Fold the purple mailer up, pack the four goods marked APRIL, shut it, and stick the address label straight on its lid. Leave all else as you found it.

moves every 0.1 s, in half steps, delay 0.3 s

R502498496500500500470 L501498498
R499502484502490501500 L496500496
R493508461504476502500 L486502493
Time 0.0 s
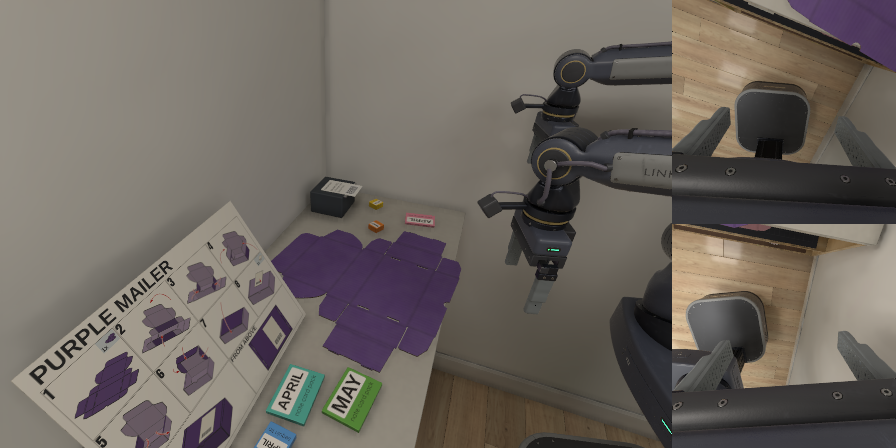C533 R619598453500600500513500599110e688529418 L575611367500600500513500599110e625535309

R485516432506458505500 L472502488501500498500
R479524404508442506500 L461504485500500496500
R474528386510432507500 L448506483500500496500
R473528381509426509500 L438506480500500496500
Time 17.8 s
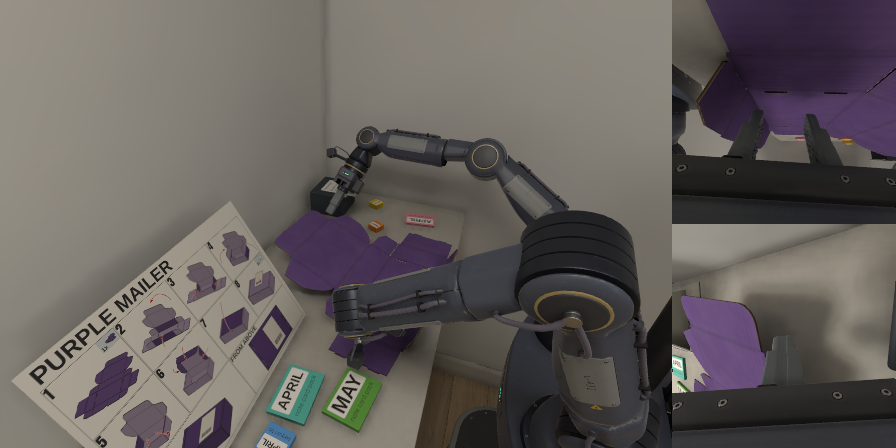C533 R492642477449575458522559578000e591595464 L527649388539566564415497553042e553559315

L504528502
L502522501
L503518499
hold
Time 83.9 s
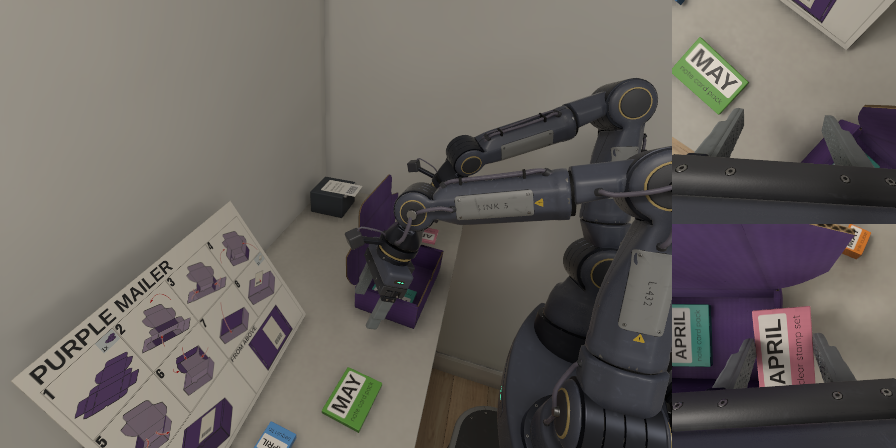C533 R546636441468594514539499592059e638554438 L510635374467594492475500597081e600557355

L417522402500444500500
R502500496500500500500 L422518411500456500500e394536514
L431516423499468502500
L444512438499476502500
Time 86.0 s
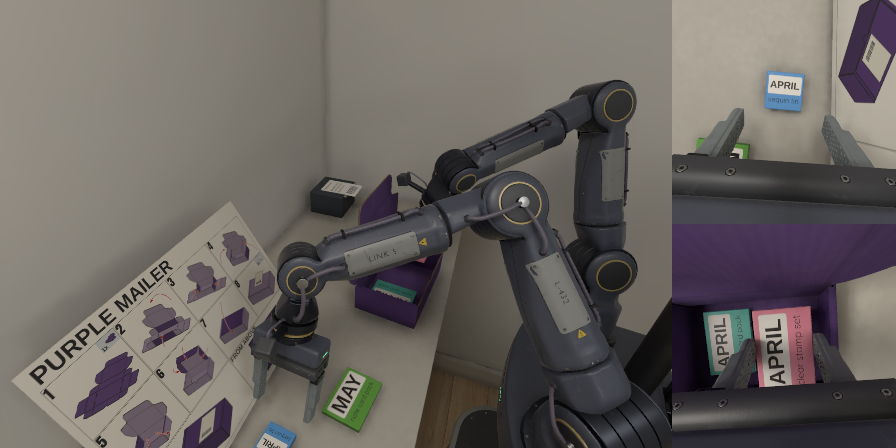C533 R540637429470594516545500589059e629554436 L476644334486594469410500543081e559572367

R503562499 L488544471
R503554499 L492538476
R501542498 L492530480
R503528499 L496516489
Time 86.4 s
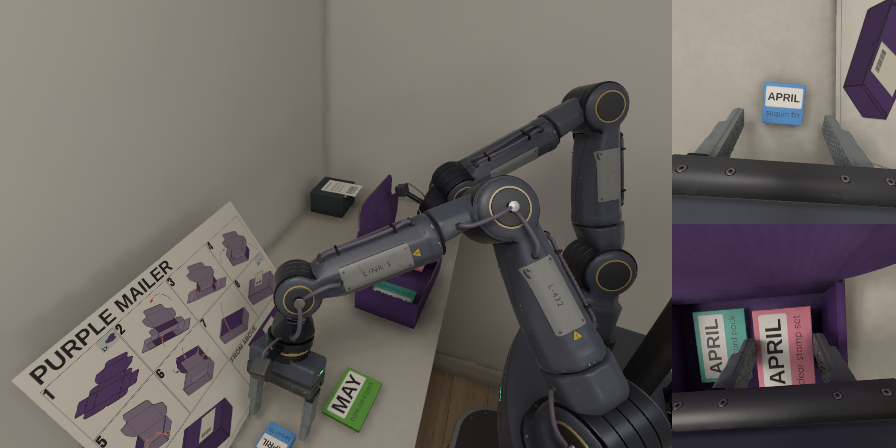C533 R539646429470594516545500589059e625555436 L474651329485594469410500544081e555573366

R503518499 L499504497500500500497
hold
hold
R500498500 L503498499
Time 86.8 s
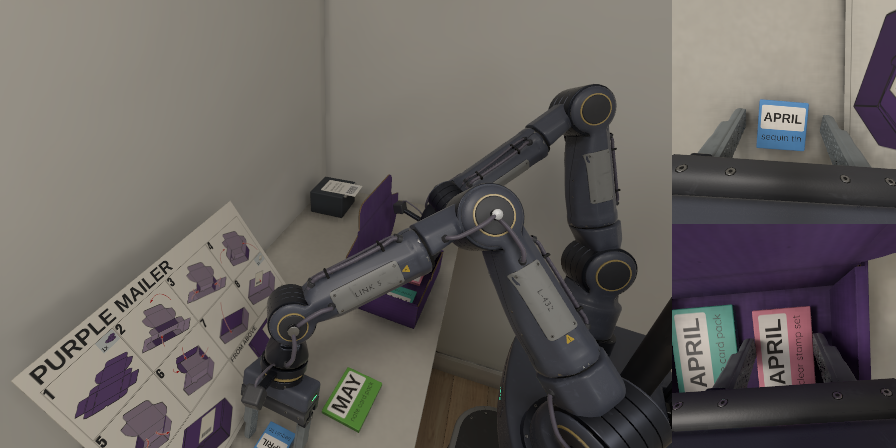C533 R539655429470594516546500589059e620556436 L472658325485594469410500544077e551576365

hold
R503500499500502500511 L503496499502500501496
R503498499
L501498498500500500496
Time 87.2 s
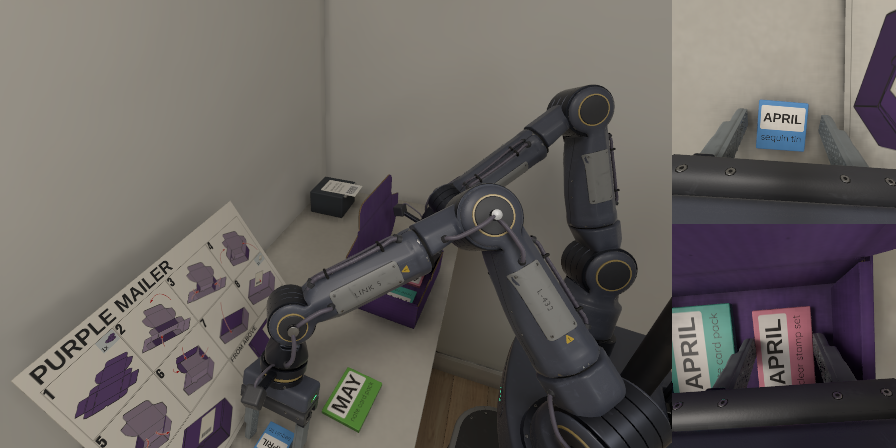C533 R539657429470594516545500589059e620557436 L472658325485594469410500544074e551576365

hold
L502500501500500500496
hold
L503498499500500500496
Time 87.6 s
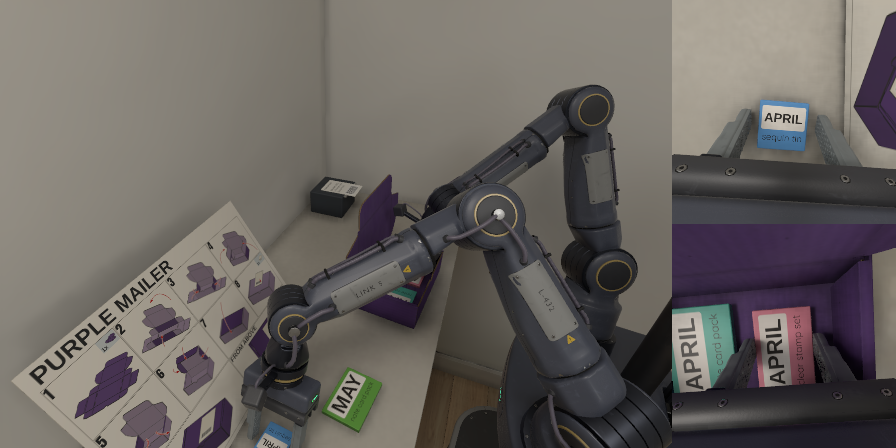C533 R539657429470594516546500589059e619557436 L472658325485594469410500544066e551575365

hold
L501498498500500500496
hold
L502498501500500500496
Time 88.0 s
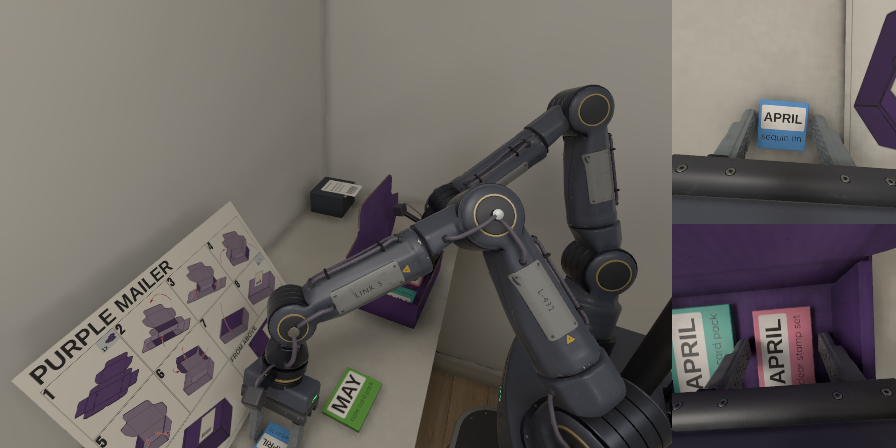C533 R539657429470594516546500589070e619557436 L472658325485594469410500544058e551575365

hold
L502498501500500500496
L501500498
R501496498 L501496498500500500496
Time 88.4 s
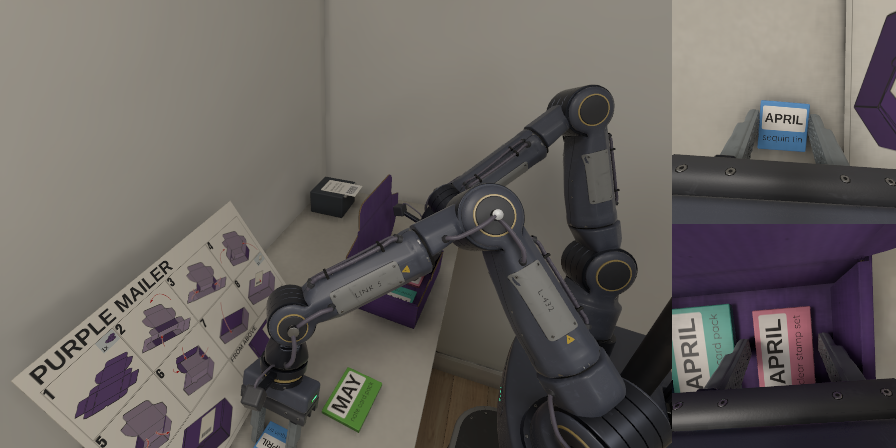C533 R539657429470594516546500589070e619557436 L472658325485594469410500544050e551575365

R501474498 L501474498
R502448501 L502452501500502500500
R502426501 L509446509500506500500e523482498
R502418501 L519452521500512500500e535478502
R508432506 L535464542500526500500e557468502
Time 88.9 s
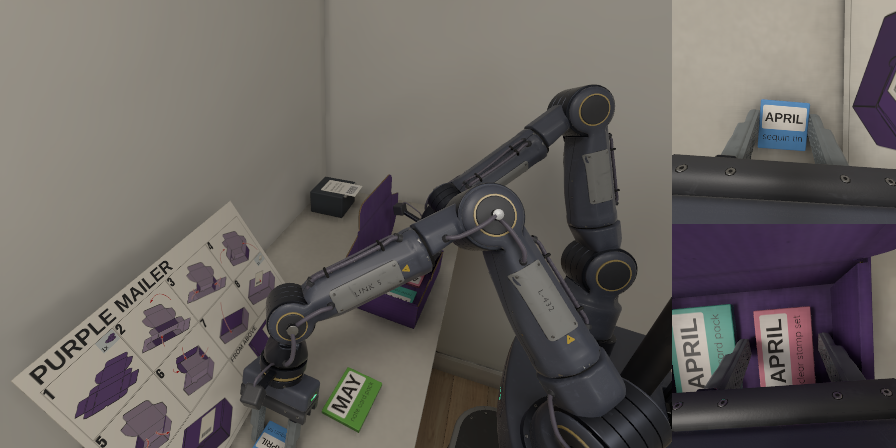C533 R539655429470594516546500589070e621556436 L472656325485594469410500544049e552575364

R515452519501504503500 L552472566500542500500e580460500
R529470544503512504500 L569472586500552500500e599456494
R543482571506520505500 L578470598500558500500e609456483
R547488598507524508500 L583472602500560500500
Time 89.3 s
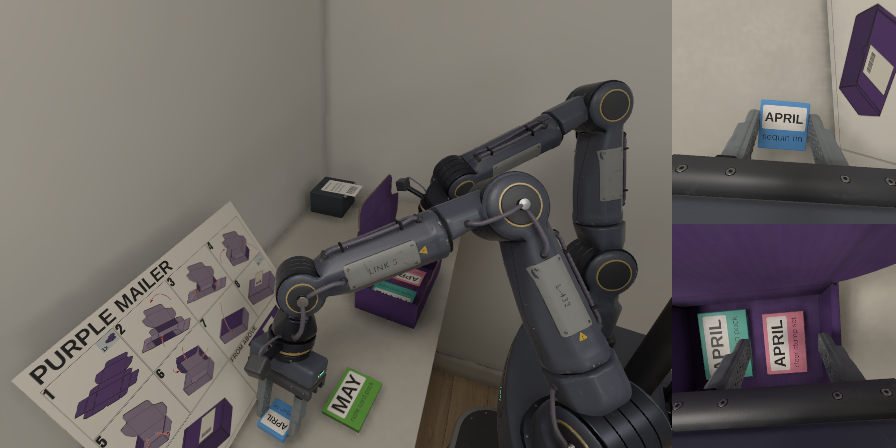C533 R540639430470594516546500589070e629554436 L476646330482594471415500553049e560569364

R542492617507526508500 L583476602500560500500
R528500626507526508500 L582480604500558500500
R511508629507526508500 L581482606501558498500
R494514631508524506500 L579484609501558498500
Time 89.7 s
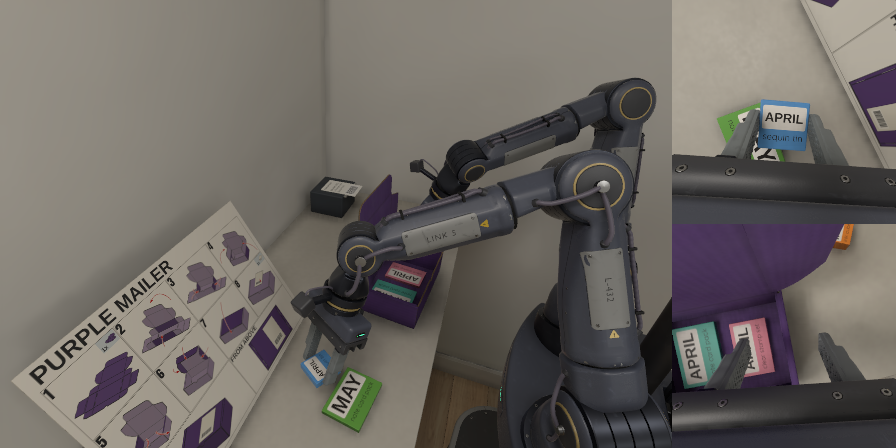C533 R548634445468592523557499582070e640554436 L492640351471594481445500584049e583560360

R480520624508522506500 L576490608500558500500
R465526619507522508500 L571496612500558500500e530496481
R454528613505520507500 L568498613501556498500e515500492
R450530598506516505500 L559502606501552498500e502500501
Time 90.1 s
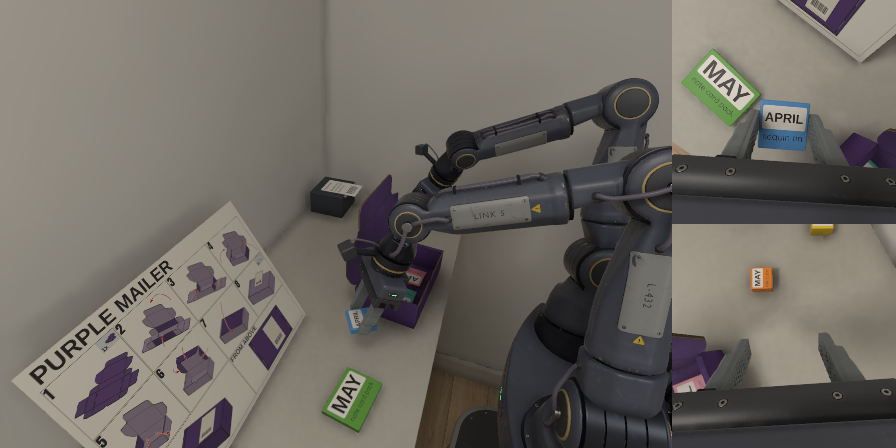C533 R551636473469589534572499569070e640554439 L510636374466594495487500599049e599555351

R451528583504514504500 L547506593501546498500
R460520556504510504500 L532506565502534501500
R474514534503506504500 L521502542502520501500
R487504513 L512500522503510499500
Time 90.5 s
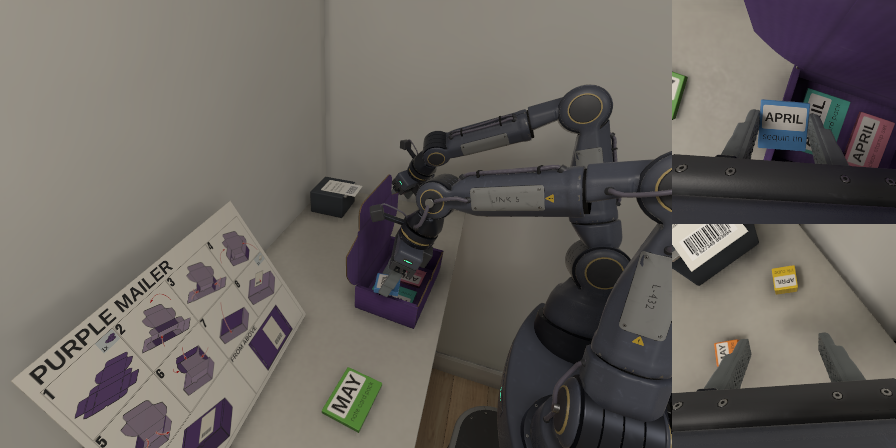C533 R542642498471586542582500558070e625559446 L524636399467594510529500596049e603555349

L504500504501504498500
hold
L500498496
hold
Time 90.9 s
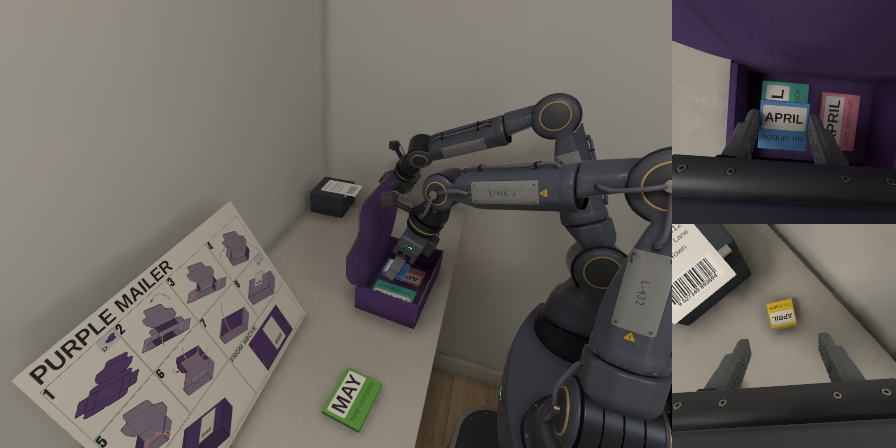C533 R536646508471585544585501553070e617564449 L530637410469594516546500589049e602555350

hold
L497498496
R500498496
L500500496
hold
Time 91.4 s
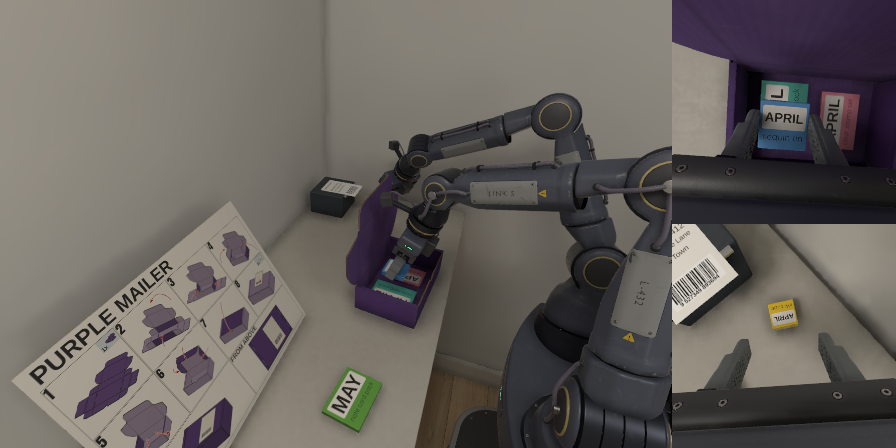C533 R536646507471585544584501554070e617564449 L529637409470594516546500589049e602555350

hold
L501498498
R496506507500496500496 L501510498
R487522522501486498500 L501530498
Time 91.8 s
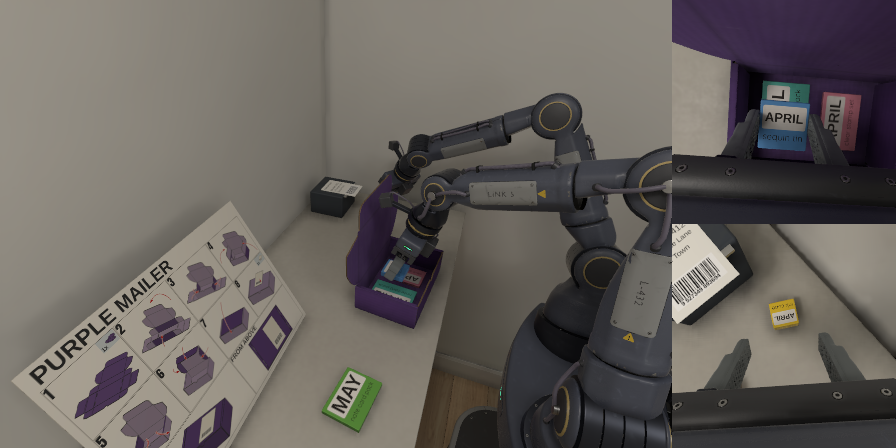C533 R536646507471585544584501554070e617564449 L529637409470594516546500589049e601555350

R481534533501482498500 L501546498
R478536534502484501496 L500554500
R481532529502490501500 L501552498
R482526522500496500496 L501542498
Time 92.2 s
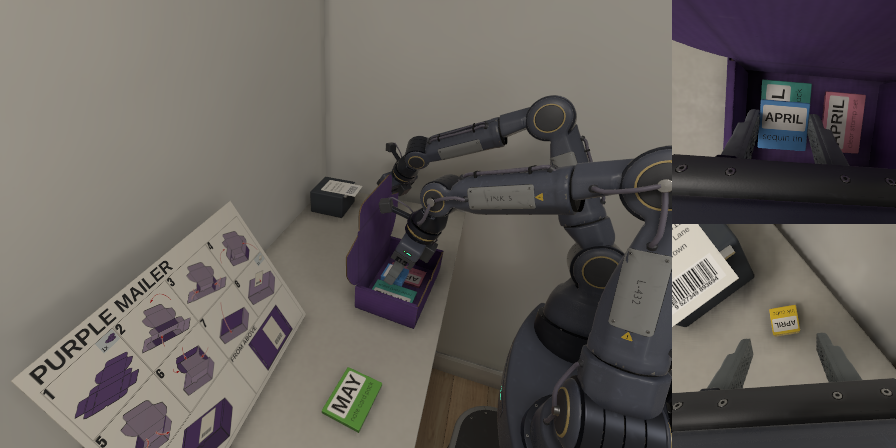C533 R534649511469585543581500559066e616565451 L529641409470594516546500589049e601555351

R487518513 L502530496
L502520496
L500510496
L501504498
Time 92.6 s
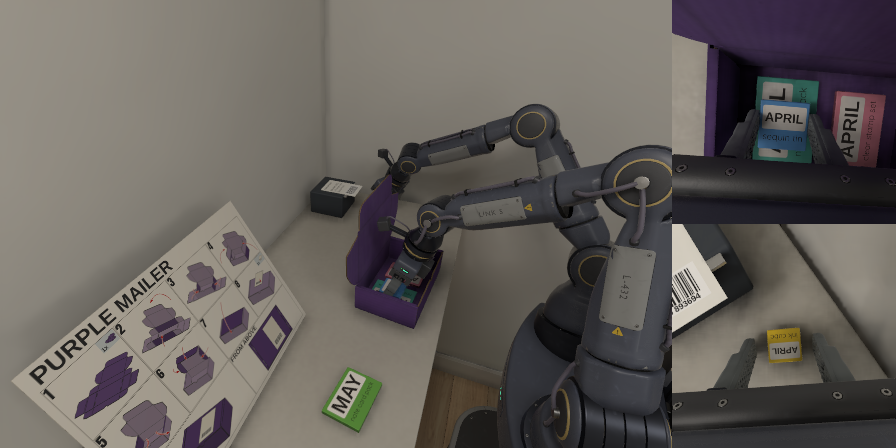C533 R530657517466585541577500564058e611572458 L529652409470594516546500589049e599557356

R501498498
hold
hold
hold
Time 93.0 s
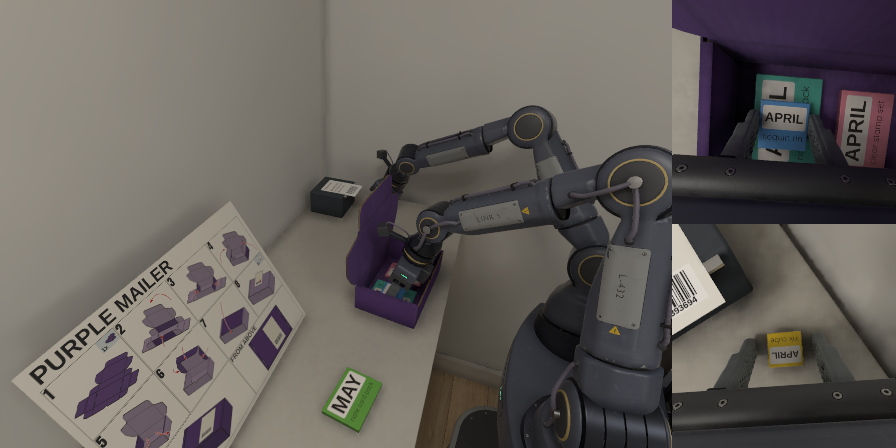C533 R529657517466585541577500564058e610573458 L529655409470594516546500589049e598558357

R501498498500500500496 L501498498499500502510
hold
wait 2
R500496496502500501496
hold
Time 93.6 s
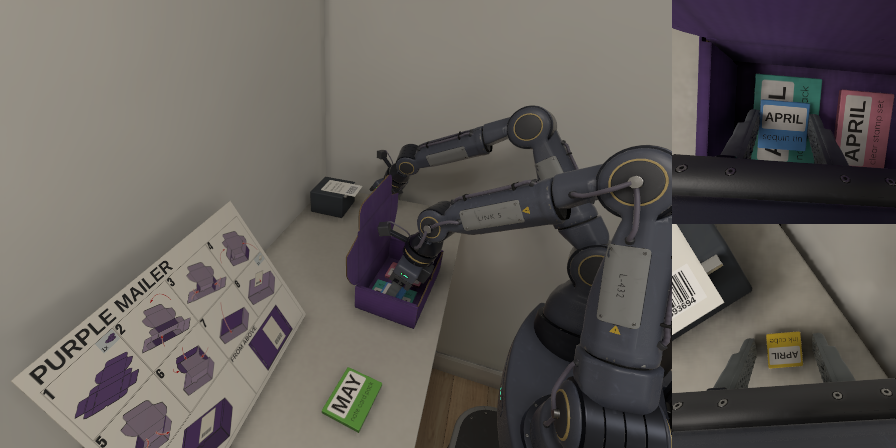C533 R529657517466585541577500564058e610573458 L529654409469594516546501589049e599558358

R501496498500500500496
hold
R501498498500500500496
hold
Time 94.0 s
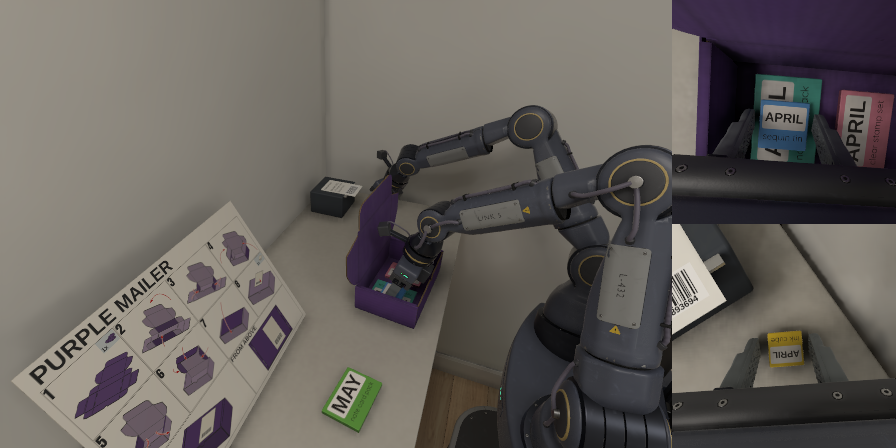C533 R529657517466585541577500564050e610572458 L529654409469594516546501589059e599558358

R501498498500500500496
hold
R501498498500500500496
hold
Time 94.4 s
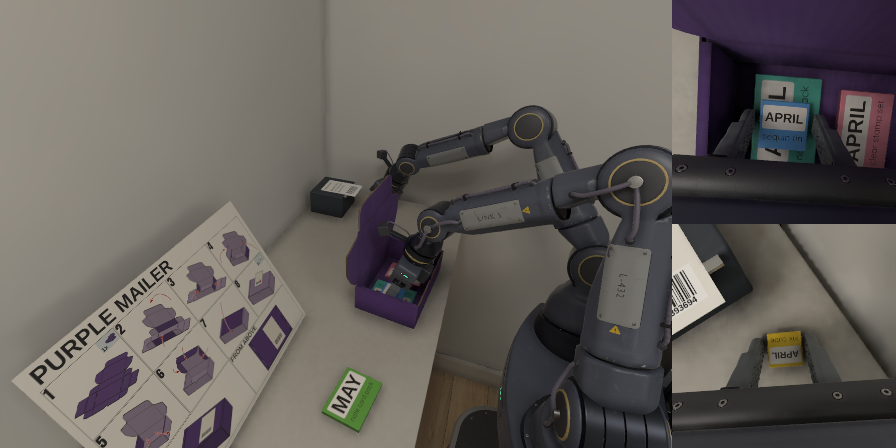C533 R529657517466585541577500564042e610573458 L529654409469594516546501589059e599558358

R501498498500500500496
Re504504506
R501494498 L499494497
R502474496 L499474497
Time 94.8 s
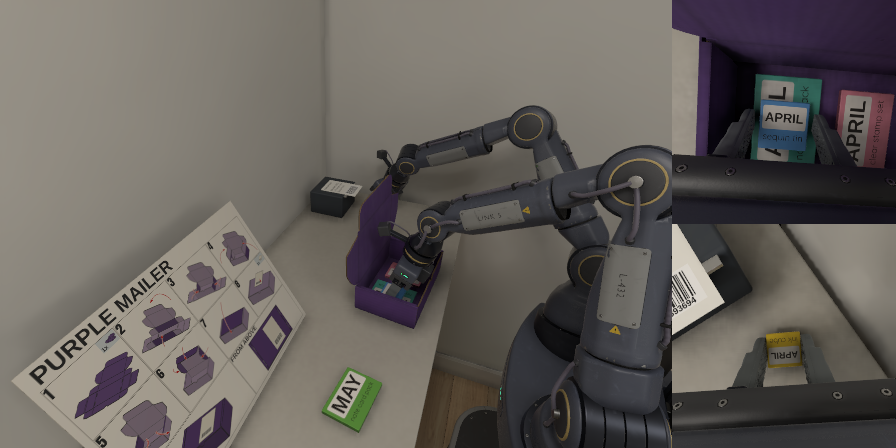C533 R529657517466585541577500564034e610573458 L529654409469594516546501589059e599558358

R500454496502500501506 L501448498e512492481
R504444488 L502426496e516488472
R513450479500498500500 L500416496500502500500e509486464
R526456457500494500500 L491418482501512498500e493480452
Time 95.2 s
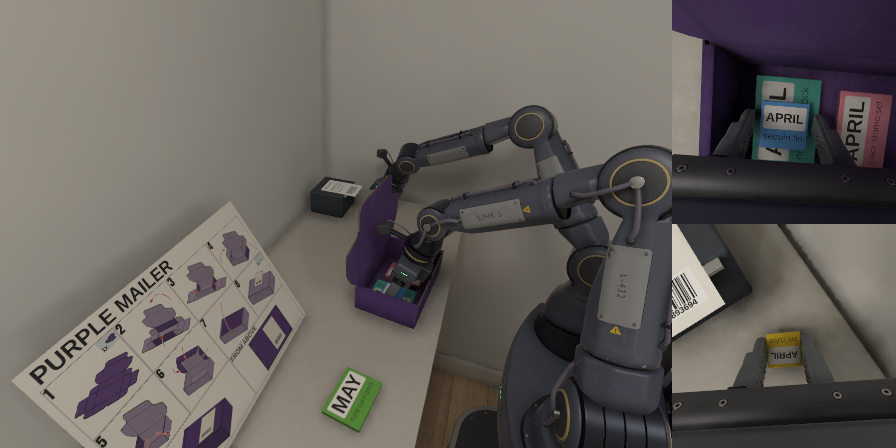C533 R529655518466585541577500564034e612572459 L529652409469594516546501589059e599557357

R538462434500492500500 L479422467502524501500e475476434
R547462412500490500500 L468416452504540502500e456472410
R552462396498488499500 L458408445504554502500
R550466388498488499500 L455414448504564502500
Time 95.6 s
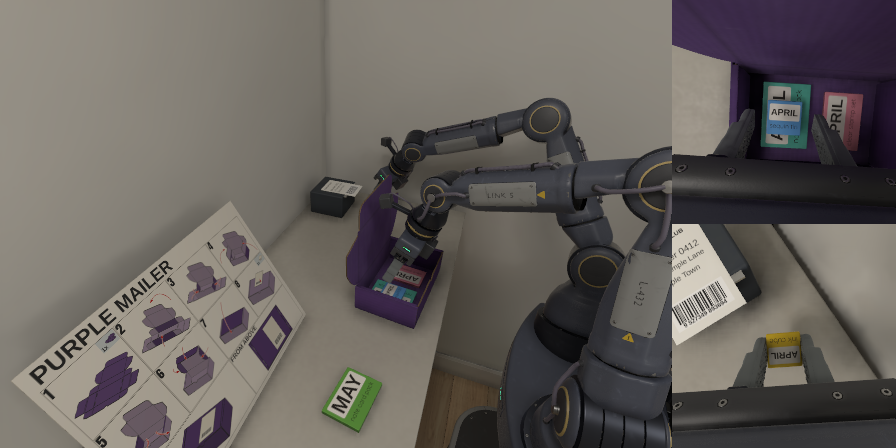C533 R532645513465585540576500565033e618567455 L528635408470594517550500587059e601554348

R542472385500486500500 L455430457504570502500
R533480382501484498500 L457448469505576503500
R522488377499484497500 L460462482505580503500
R510494373498484499500 L462478492505584503500e443512529
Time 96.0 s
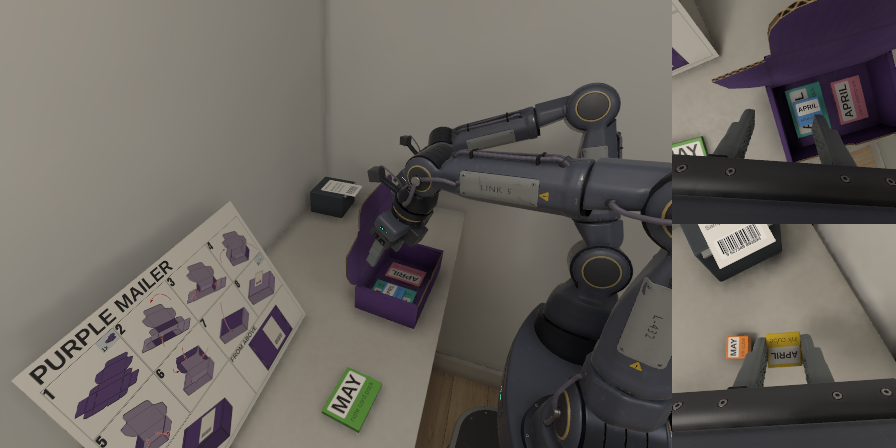C533 R543637491462584537570500571033e633557445 L520617398478593530579499562059e589549327

R500500372498484499500 L465490498505582503500e442516545
R487506375498482499500 L471496499505574503500e441520542
R477508376500482500500 L477496497505564503500e444522535
R473508390500484500500 L484496496504548502500e458518526
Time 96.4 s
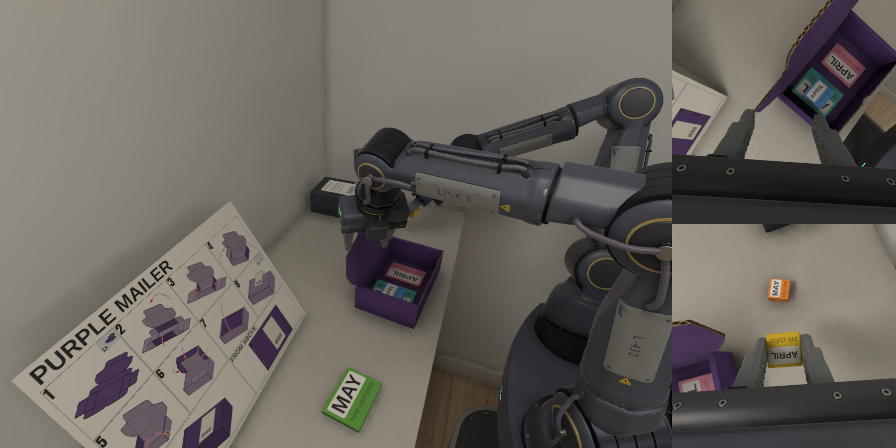C533 R547634465458584533561500579033e644554438 L510608393499591540600498506059e576551325

R473506408500488500500 L489498495504530502500e471514517
R478504433500490500500 L496498498502514501500
R486502457499494502500
R493500479
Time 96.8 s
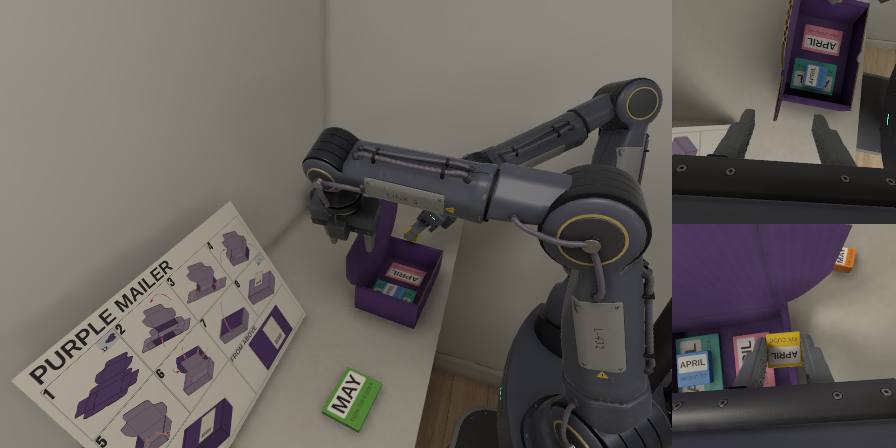C533 R543636439454585527551499586033e640553436 L505607393517590540592500460059e564555333

hold
hold
hold
hold
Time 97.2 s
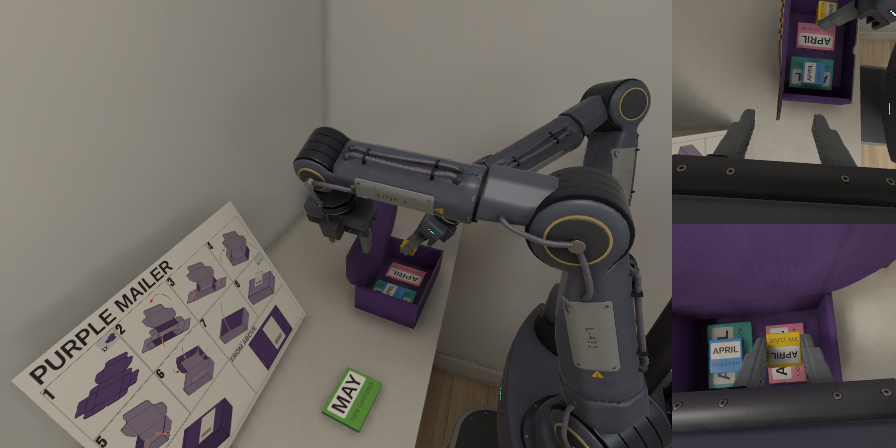C533 R539637429453584525546500589033e635554435 L504607393519590539589501454059e563556334

hold
R504498502
L504498500
hold
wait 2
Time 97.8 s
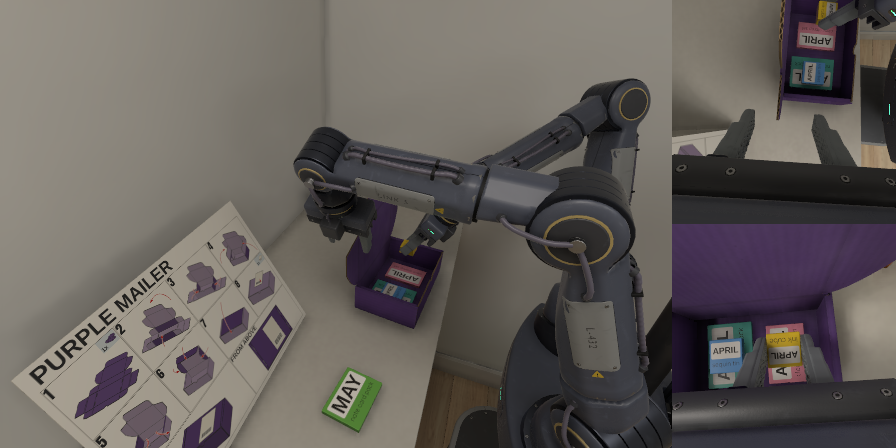C533 R539637429453584525546500589033e635554435 L504607393519590539589501454059e563556334

R501520498
R501542498498498499500
R503556499 L500500500
R503558499500500500500
R503548499
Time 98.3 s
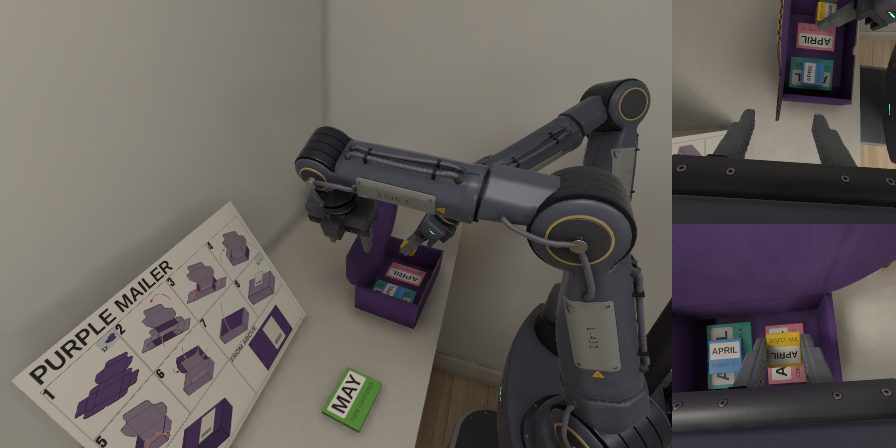C533 R539638429453584525547500589033e634554436 L505607393519590539589501454059e563556334

R503536499
R503524499
R501516498
hold
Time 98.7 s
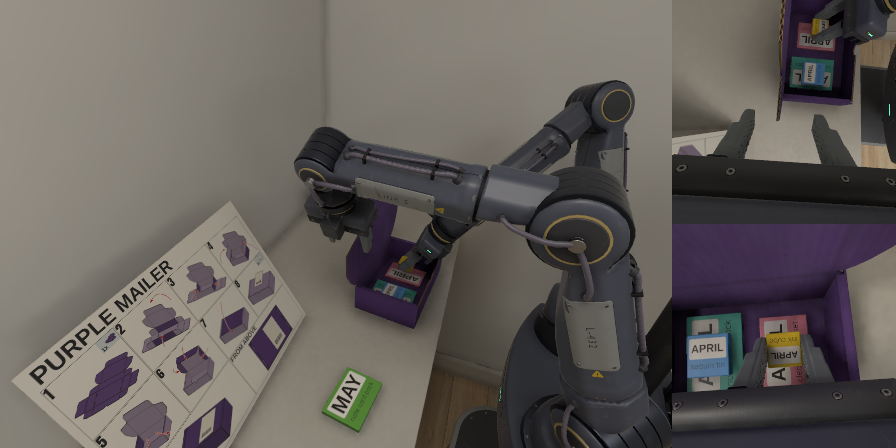C533 R539650429453585524546500589033e628555436 L504607393519590539589501454059e563556334

hold
hold
R502498501500500500511
hold
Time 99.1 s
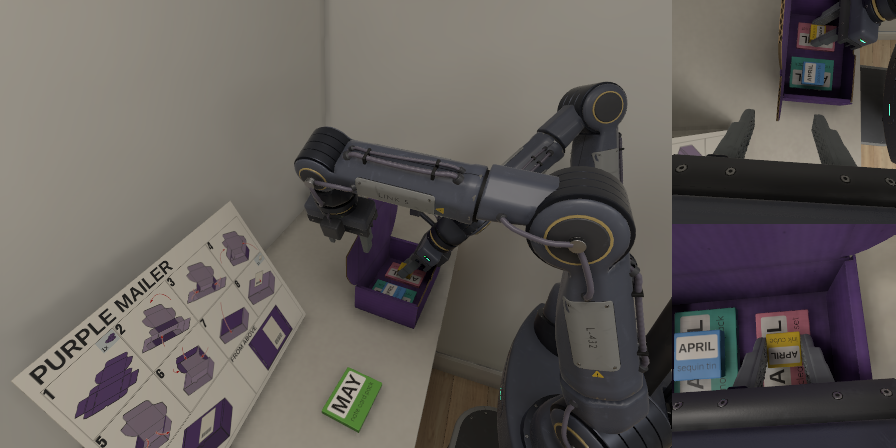C533 R539654429453585524546500589033e625555435 L504607393519590539589501454059e563556334

hold
hold
R501500498
hold
R503486499
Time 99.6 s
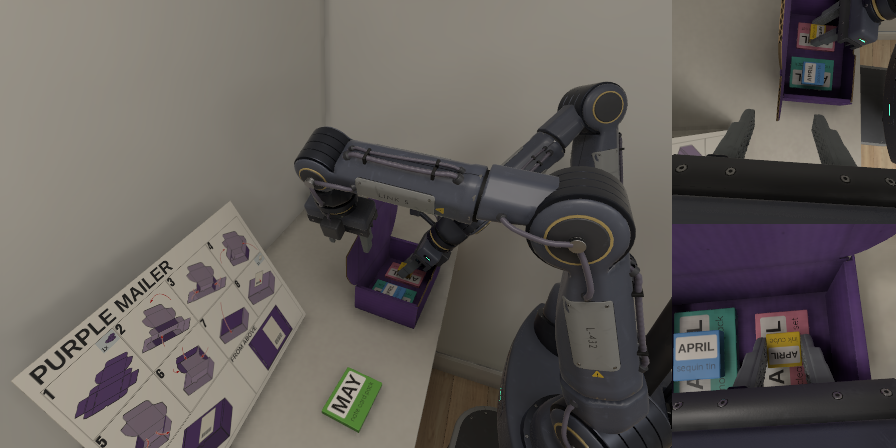C533 R540654429453585524546500589037e625555435 L504607393519590539589501454059e563556334

R503464499
R502440501
R500422500
R502420501501492498500
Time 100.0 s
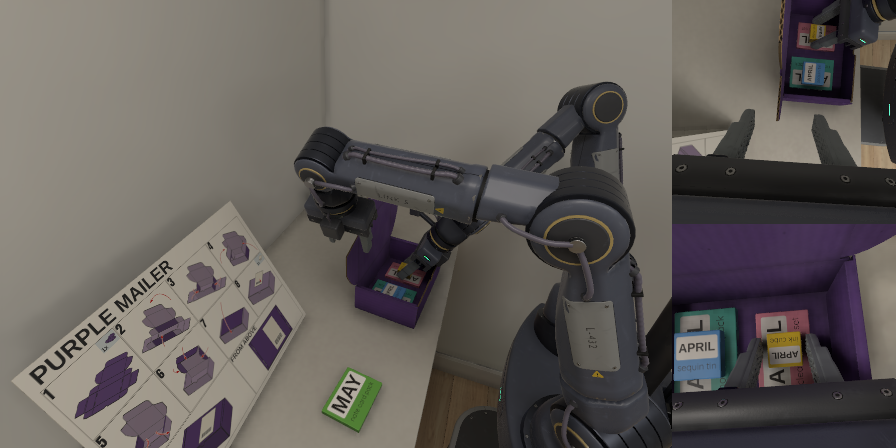C533 R539653429453585524546500589044e625555435 L504607393519590539589501454059e563556334

R505434507501478498500
R509448518501464498500
R512448526502452496500
R514448530502444496500
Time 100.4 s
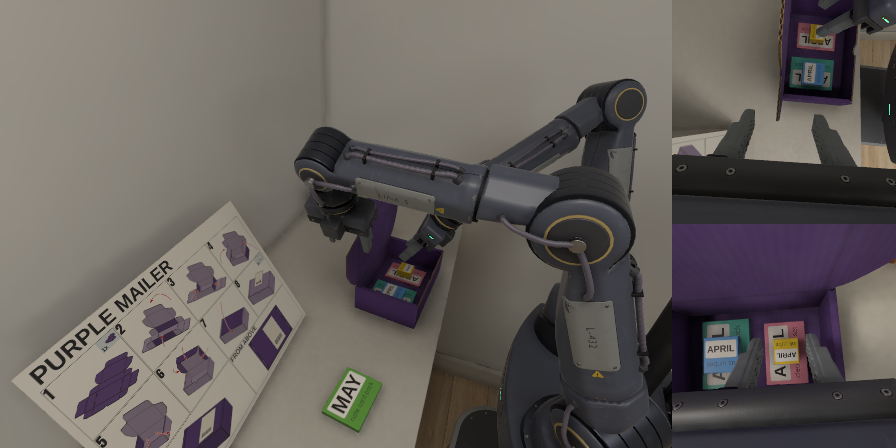C533 R540638429453585523544500590044e635554436 L504607393519590539589501454059e563556334

R513448531502440496500
R512448533502438496500
R511448537503436495500
R509446545503430495500
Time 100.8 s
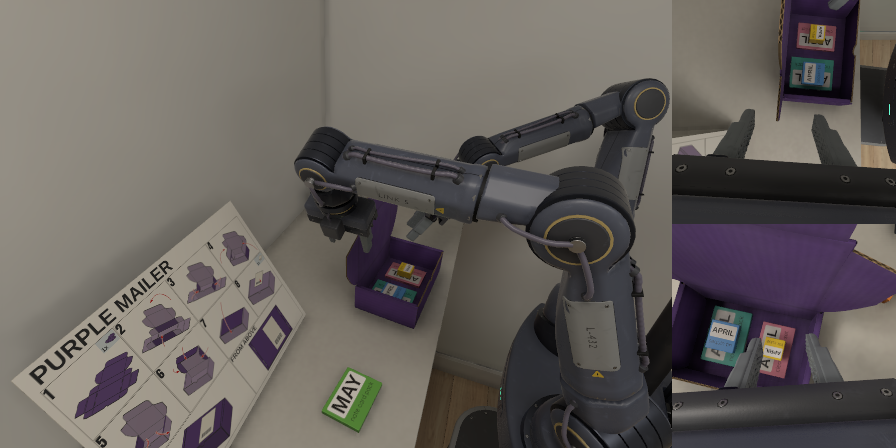C533 R542627435450586507512499599044e646554437 L504607393519590539589501454059e563556334

R503448551503422495500
R494454555504418496500e435520553
R485466553504424497500
R478480547502436496500 L501498498500502500500
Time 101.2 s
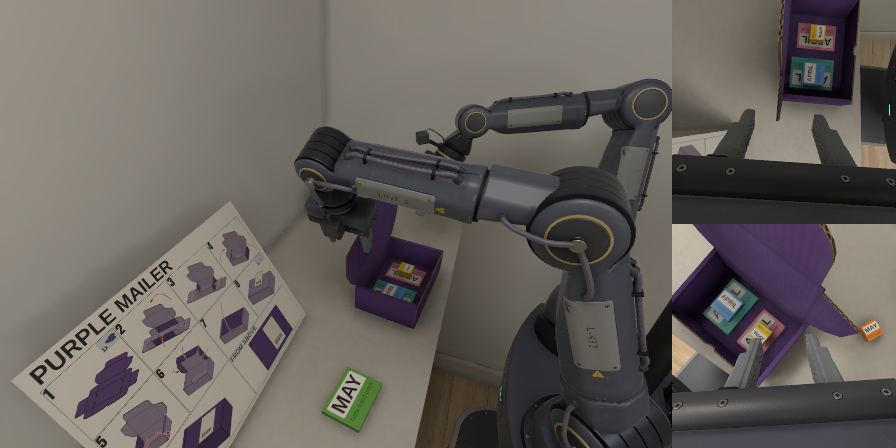C533 R544616443455588485465498594044e647555438 L504607393519590539589501454059e563556334

R478490536502450496500
R481496524502464496500
R488498514501478498500 L504498497
hold
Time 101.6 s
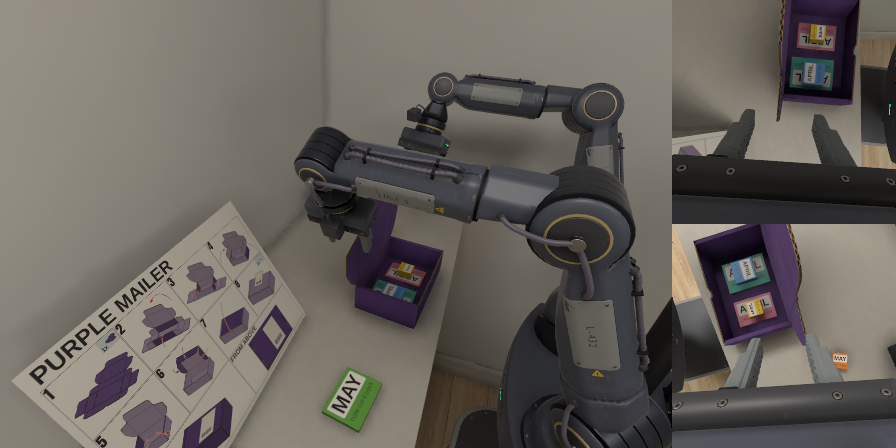C533 R541608455472589465420498560044e631560450 L504607393519590539589501454059e563556334

hold
hold
hold
hold
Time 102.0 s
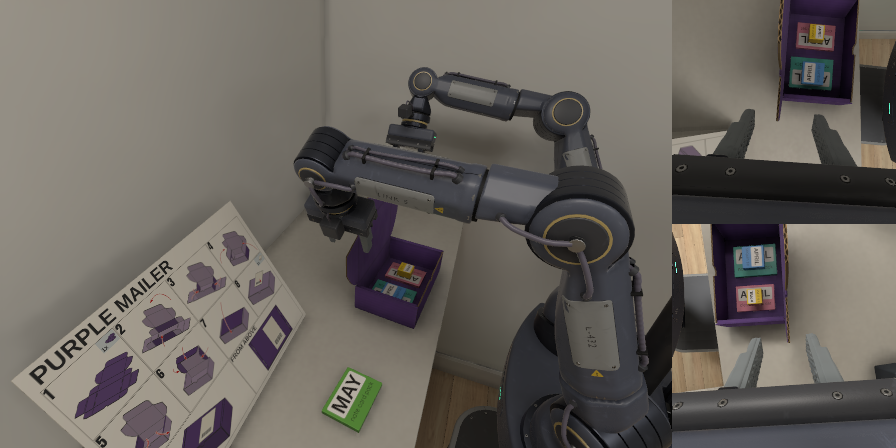C533 R538607459480590461410500544044e622565454 L504607393520590539589501454059e563556334

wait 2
R502498496
hold
R501498498
hold
R501500498502500501490 L503500499500500500475
R500512491502504501500 L505514503501496503500
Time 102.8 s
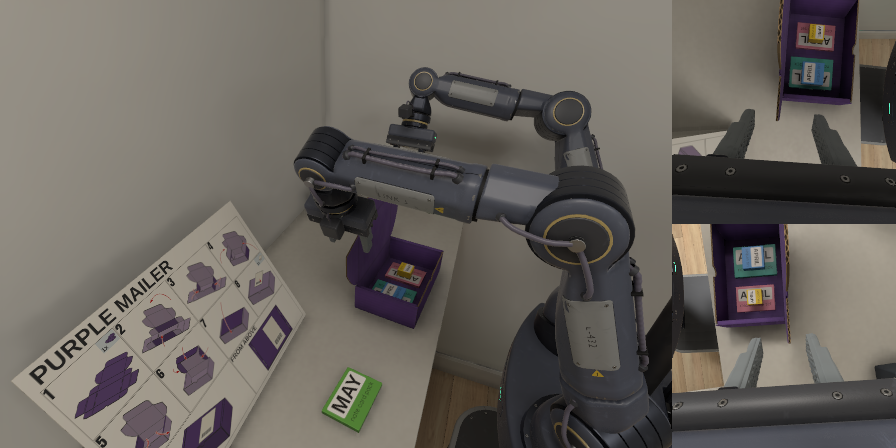C533 R538607459480590461410499545044e623565454 L504607393520590539589501454059e563556334

R499528484501508503500 L509528509503492504500
R496536480501506503500 L512536513
R494538481501504503500 L510540516
R493534483 L508536515500498500500
R495526488 L506526510
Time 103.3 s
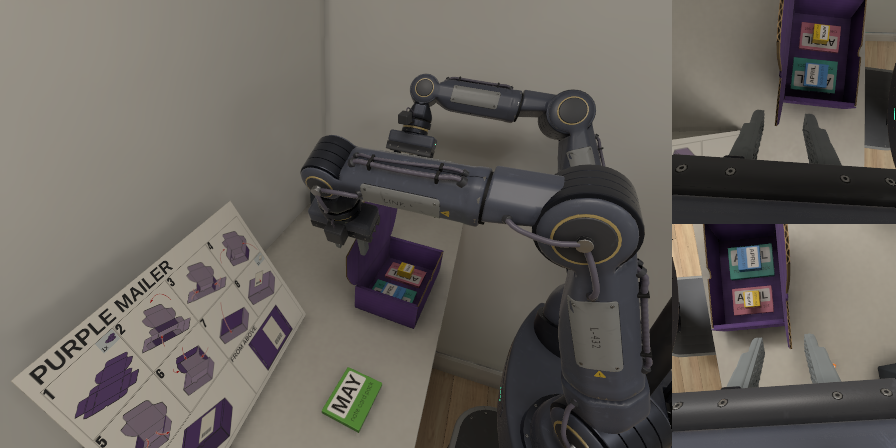C533 R538611457477590462412498548035e624564454 L505611394517590541590503457034e564555333

R497514492 L504512504
hold
hold
hold
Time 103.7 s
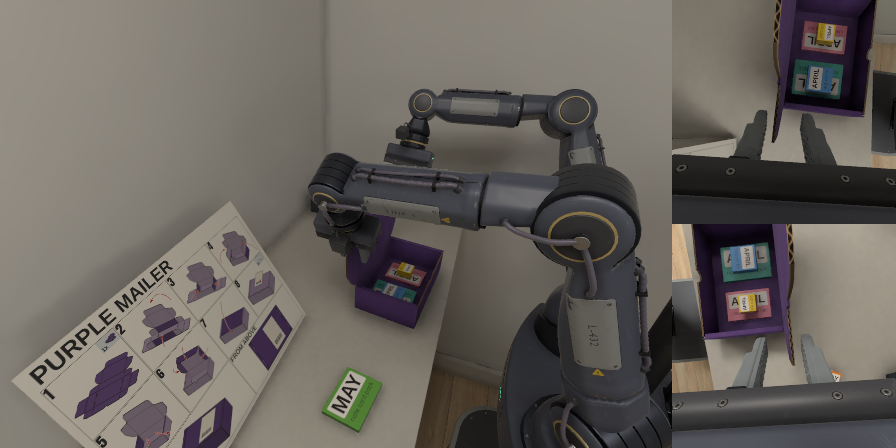C533 R536618454476590463413497549034e625564453 L507618398517590541591503458034e564555334

hold
R501498498500500500466 L501498498499500502466
hold
hold
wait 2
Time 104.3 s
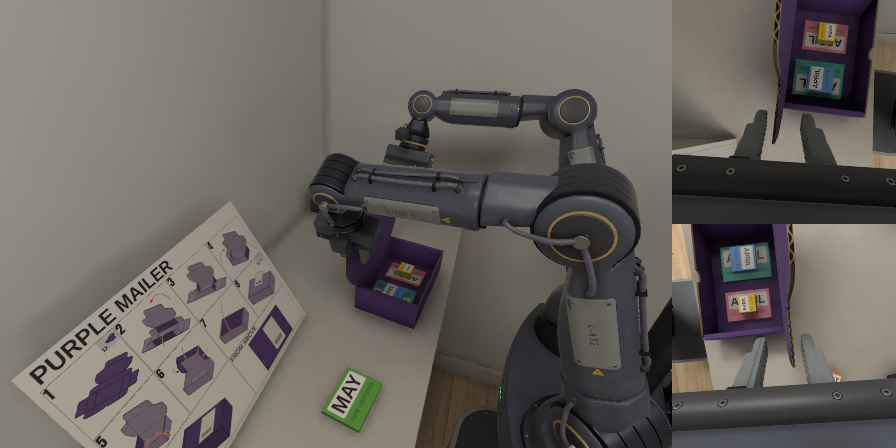C533 R536619454476590463413497549034e625564453 L507618398516590540591503458034e564555334

hold
hold
hold
hold
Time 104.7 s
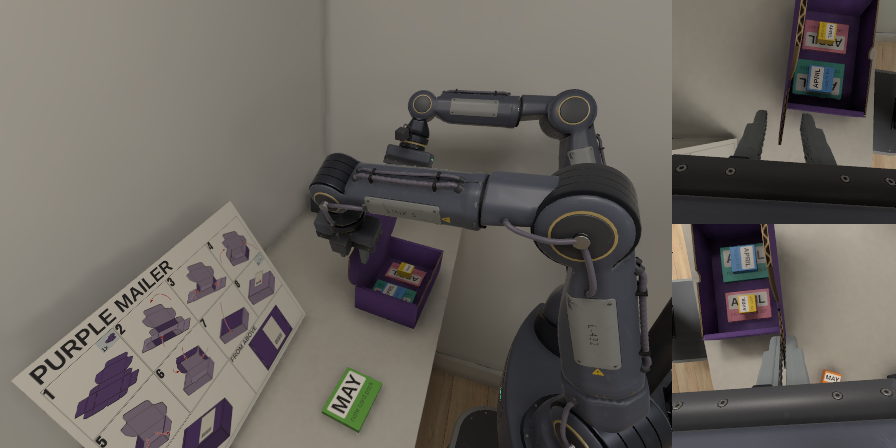C533 R536619454477590463413497549003e625564453 L507618398516590540591503458034e564555334

hold
hold
hold
R501498498502502501500 L503500499502498501500
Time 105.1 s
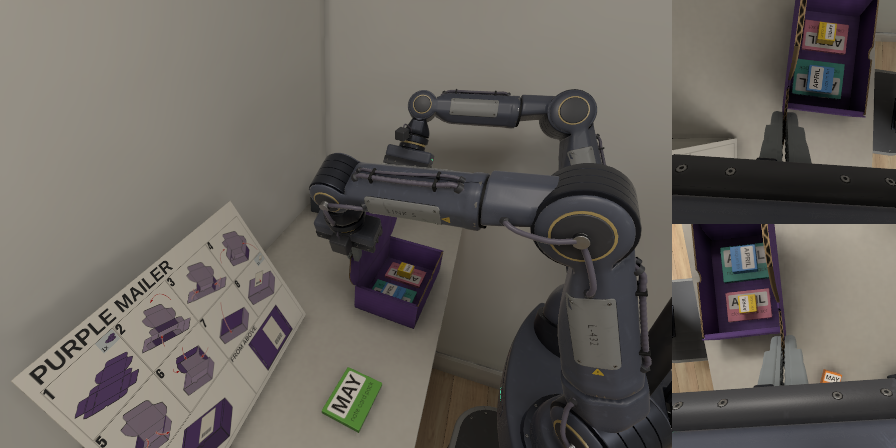C533 R536619454477590463413497549002e625564453 L507618398516590540591503458002e564555334

R504498496502516501500 L505500498503484499500
R508498493500534500500 L511500496503466499500
R513498488499554502500 L515500496503446499500
R514498485499568502500 L519500498503432499500e555482467
R513498482499576502500 L521500499503426499500e559484472
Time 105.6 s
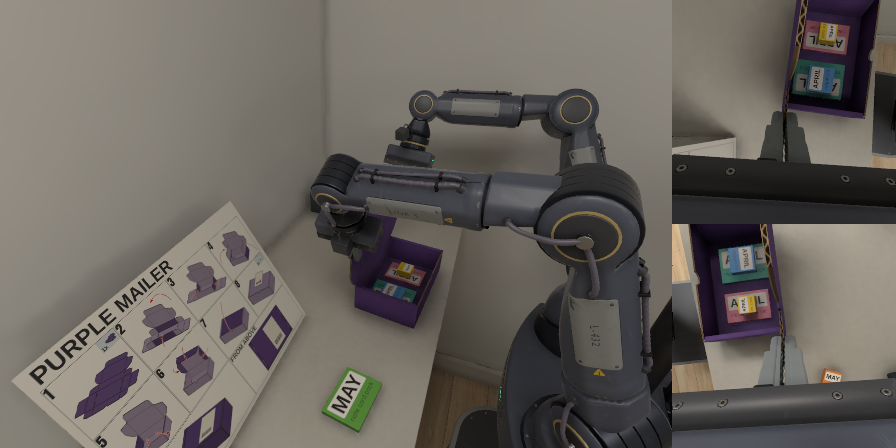C533 R536618454474590464415497553002e626563453 L507618397514590541592503462002e565554333

R510500480498576499500 L521500502503424499500e557486480
R508500479498578499500 L521500504503422499500e556490495
R506500479498578499500 L521500508501424498500e561494517
R504500479497576501500 L517500511501426498500e564500541
